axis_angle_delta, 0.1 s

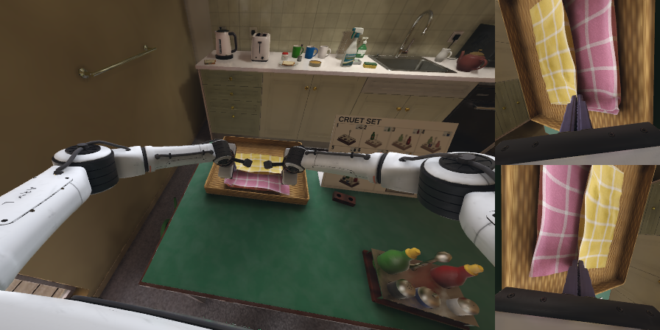R 660 -71 35, 52 2 -85, 85 2 52, 2. L 655 161 34, 52 1 -85, -85 -2 -52, 2. Base. Head 9 46. Camera 150 13 593, 69 11 -72, 16 -99 0

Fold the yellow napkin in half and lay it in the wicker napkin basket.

right position: 0.0 0.0 0.0; rotation: -0.29 0.96 -0.01 0.2; gripper: 2.0
left position: 0.0 0.0 0.0; rotation: -0.38 0.80 -0.46 0.1; gripper: 2.0
base: 0.0 0.0 0.0
head: 0.1 0.0
